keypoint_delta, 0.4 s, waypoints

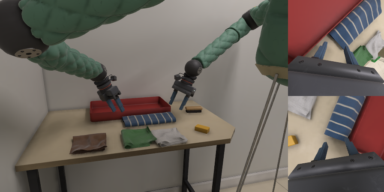R 168 339 1000, -40 90 -13, -73 -23 65, 55. L -131 340 940, 40 91 13, 73 -23 -64, 55. Base. Camera 417, 0 28 96, 100 0 0

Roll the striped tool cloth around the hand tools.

R473498507536507517520512478 L523499510478513520468508480 B500500500
